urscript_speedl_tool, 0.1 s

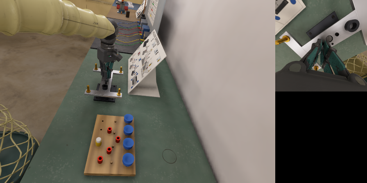R -95 436 653, -1 100 -1, -75 -2 -66, 8. Camera 1390, 11 62 77, 99 -17 0

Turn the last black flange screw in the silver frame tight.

speedl(in_tool([0.001, -0.034, 0.000, 0.07, 0.00, 2.11]), a=5)
rq_move(255)
